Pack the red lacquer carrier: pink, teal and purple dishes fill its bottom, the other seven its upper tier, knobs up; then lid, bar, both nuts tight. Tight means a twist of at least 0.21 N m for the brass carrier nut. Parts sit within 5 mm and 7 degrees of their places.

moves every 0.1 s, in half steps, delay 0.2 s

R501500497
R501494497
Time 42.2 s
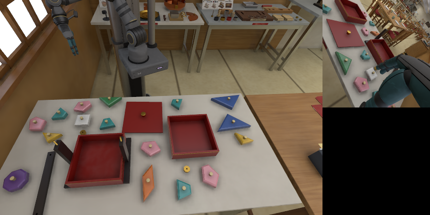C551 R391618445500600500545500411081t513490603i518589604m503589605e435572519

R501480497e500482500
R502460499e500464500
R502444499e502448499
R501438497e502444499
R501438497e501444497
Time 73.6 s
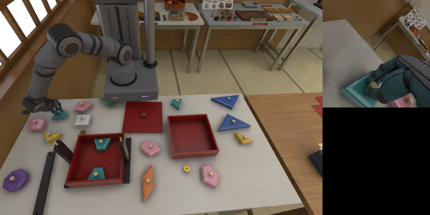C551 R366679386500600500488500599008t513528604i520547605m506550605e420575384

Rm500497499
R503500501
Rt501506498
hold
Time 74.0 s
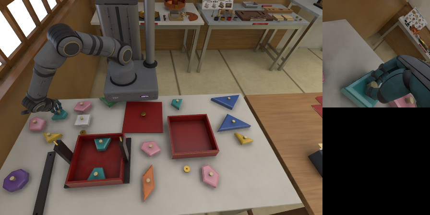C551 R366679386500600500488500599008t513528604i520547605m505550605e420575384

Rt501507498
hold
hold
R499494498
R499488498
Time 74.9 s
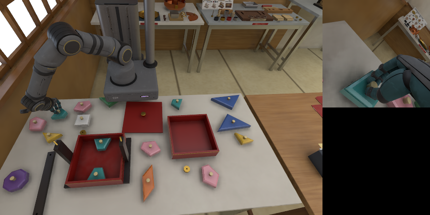C551 R366676386500600500488500599008t513528604i520547605m505550605e421573384

R574444435502482499500
R600448411502476499500
R617450397502474499500
R624452393502472499500
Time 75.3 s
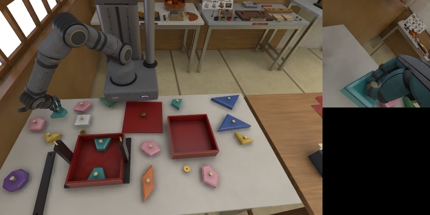C551 R374666380500600500482500598007t513528604i520547605m505550605e427567386

R627454391503470501500e560480501
R626456390503470501500
R628462389503470501500
R626472390502470499500
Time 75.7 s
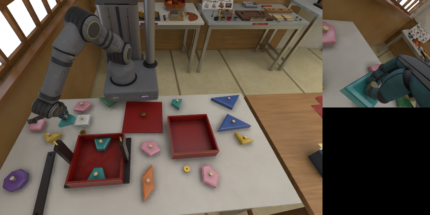C551 R397658360499600501464499593007t513529604i520547605m505550605e441561386

R614492383502474499500
R592508377
R558522372502498499500
R529528379500510500500
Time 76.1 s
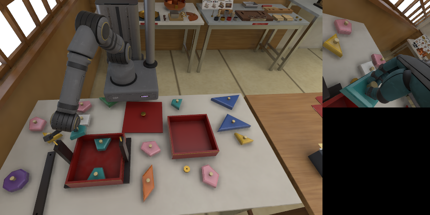C551 R416655341498600502450497587007t513529604i520547605m505550605e449565380

R511526403500514500500
R503522430500514500500t500507498m500496498
R498514460
R497508481497506499500
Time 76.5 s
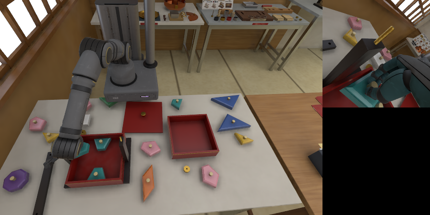C551 R420659324498600503454496589007t513529604i520547605m505550605e449577371

R497502495
hold
hold
hold
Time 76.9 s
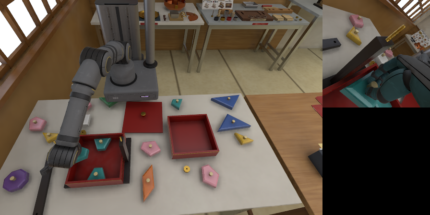C551 R420660321499600503458497590007t513529604i520547605m505549605e448584368

hold
R498498501
hold
R497498499
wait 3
R497512499501500502500
R496526497502498504500
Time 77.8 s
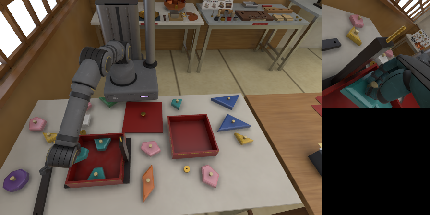C551 R420660321499600502458497591007t513529604i520547605m505549605e448584368

R494536497
R494538497
R493538499
R495536498
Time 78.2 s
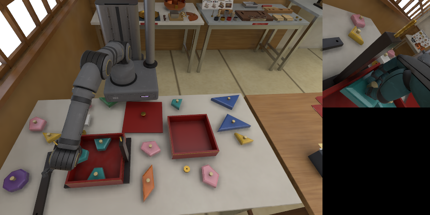C551 R419665320497600503457496590007t513529604i520547605m505549605e448588366

R497538499
R498540501
R500538500
R500532500
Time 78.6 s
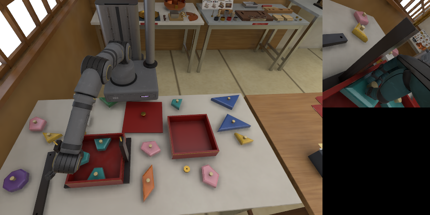C551 R418672320497600503457496590007t513529604i520547605m505549605e447592365

R500520500
Rt499507498i499496499
hold
hold
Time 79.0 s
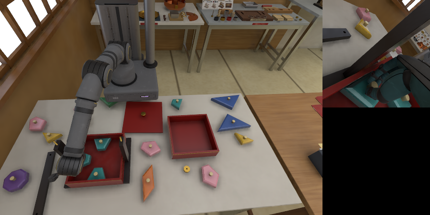C551 R418676320497600503457496590007t512529604i520547605m505549605e447594364

R500502500500502500500t500503499i500498499m500498499
Rt501500500i500501500m500499500
R500500500500504500500t500499500m500501500
R500496500500504500500t500498500i500502500m500502500
R499478498t500497500i500502500m500503500
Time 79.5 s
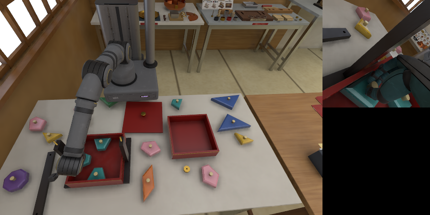C551 R418676320497600503458496591009t513528604i520548606m505550605e447594364

R504460491500496500500t500497500i500503500m500503500
R518450463500478500500t500491500i501511500m500509500
R532454430500456500500t500491500i500513500m500510500
R525466409500438500500i500510500m500507500
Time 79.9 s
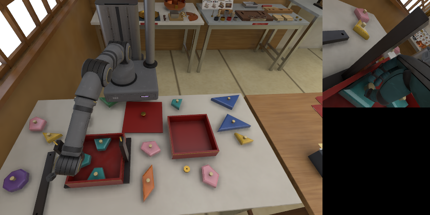C551 R419672319497600503458496591015t512525604i520551606m505553605e447593364

R503476405500428500500
R454484420499426498500
R406490440499424498500
R364498465498424496500e453456514
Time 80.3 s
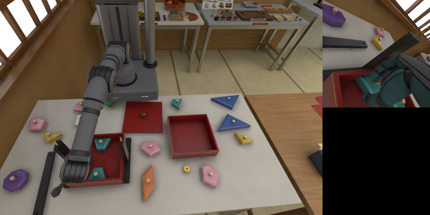C551 R420666304497600502426496568033t512517604i520562606m505562605e451601363

R343502484498422496500e441436521
R332510497498422496500e431438529
R329514500499420498500e422456529
R327518504497420499500e418474529
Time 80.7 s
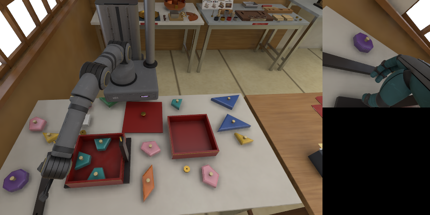C551 R397667299499600501405499531033t512516604i520563606m505562605e442594365

R331520504497422499500e409496529
R343520504497428499500e406514533
R362518503498436501500
R393514504498450501500
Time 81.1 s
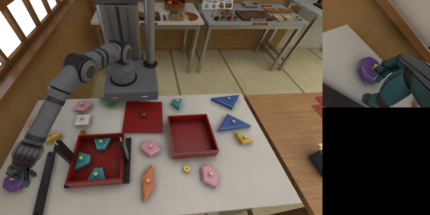C551 R370670299500600501401500487033t512516604i520563606m505562605e428592370

R422510504498464501500
R454506503
hold
R491500500
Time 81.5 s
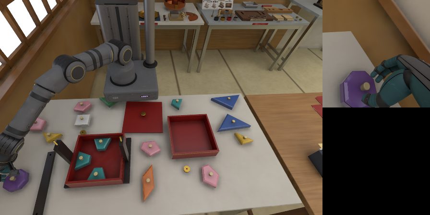C551 R356672300500600501406500465033t512516604i520563606m505562605e419596373

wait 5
R502500499
R504500498
hold
hold
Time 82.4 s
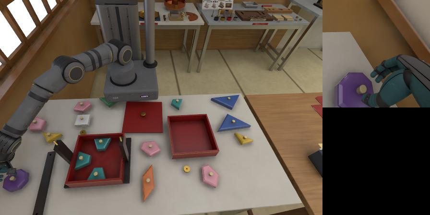C551 R354672300500600500407500463033t512516604i520563606m505562605e417598374

hold
R503520501t500502500i500496499m501498500
R504536500t500505500i500494499m501496500
R504542500i500495500m500495500
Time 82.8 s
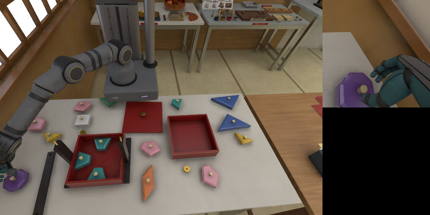C551 R355673300500600500407500463032t512517604i520562605m505562605e418598374

R502534499t500504500i500496500m500495500
R500520500t500503500i500496500m500495500
Rt500503500i500495500m500495500
Rt500503500m500495500
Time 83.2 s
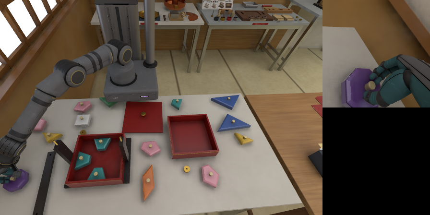C551 R355679300500600500407500463021t512522604i520555605m505555605e418602373

R500500500t500503500i500496500m500495500
Rt500504500i500495500m500495500
Rt500504500i500495500m500495500
Rt500504500i500495500m500501500
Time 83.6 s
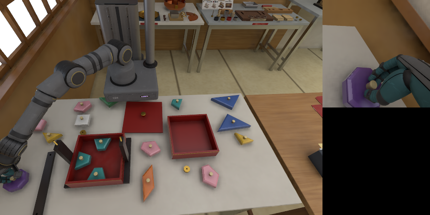C551 R355679300500600500407500463014t513525604i520551605m506550605e418602373

Rt501500500i500499500m500499500
Rt501504499i499498499m500497499
Rt501505498
hold
Rt500505499
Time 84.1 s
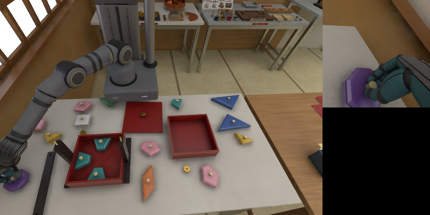C551 R355679300500600500407500463008t513527604i520548605m506548605e418603373

R500496500
R500492500
R500480500
R500460500
R511446499500502500500
R529438498500508500500
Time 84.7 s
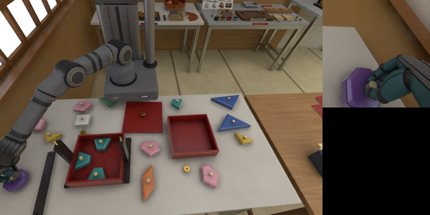C551 R355678300500600500407500463008t513527604i520548605m506548606e418602373

R562440496500520500500i499497499m499497498
R599442494500532500500t500506498
R628446492500542500500t500507498i499496499
R644448492501548502500
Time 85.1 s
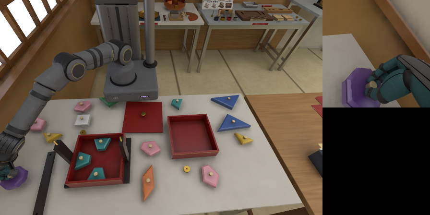C551 R361668299500600500405500469008t513527604i520548605m505548605e421594373

R651452492501550502500t500507498i500495499m500496499e584466483
R655456492501552502500
R657464496501552502500
R660472501503552501500
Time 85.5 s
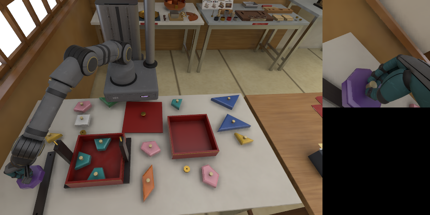C551 R387659297499600499400499499007t512528604i520548606m505548605e438584370

R658480514504554503500
R655490533504554503500
R645500560503554501500
R627508586503554501500
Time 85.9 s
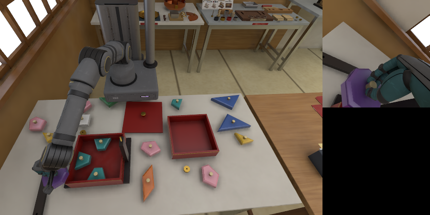C551 R413656299498600500404498528007t512528604i521547606m505548606e450584368

R605514600503552501500
R584518600503546501500
R563520586503536501500e517464523
R545516565502526499500
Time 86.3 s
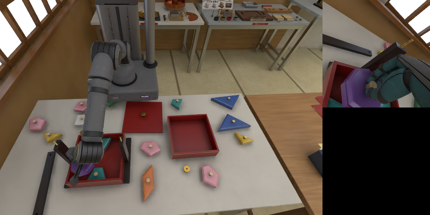C551 R431658313497600501416497554007t512528604i521547606m505548606e459577371

R528512542502518499500
R515506524
R506502511
hold
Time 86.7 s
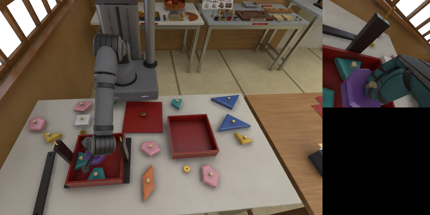C551 R437660322498600502423497564007t512528604i521547606m505547606e460574373

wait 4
R497498499
hold
hold
R498502501502506504500
R498508501502512508500
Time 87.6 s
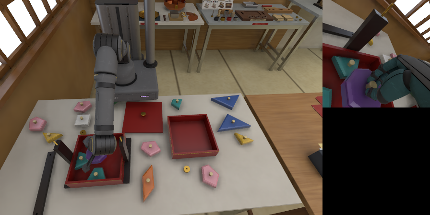C551 R437660322498600502424497565007t512528604i521547606m505547606e460574373

R500516500
R500522500t502507498i498495498
R499528498
R498534501
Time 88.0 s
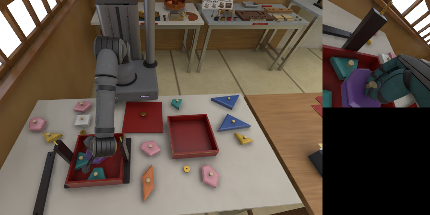C551 R437662322495600503427494568007t512528604i521547606m505547606e460576372

R498536501
R498536501
R500538500
R500540500
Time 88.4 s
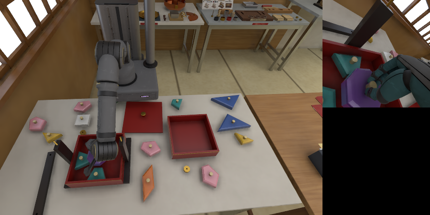C551 R437668322494600504427493569007t513528604i520547605m505547605e461580370

R500536500
R498530501
R498520501
hold
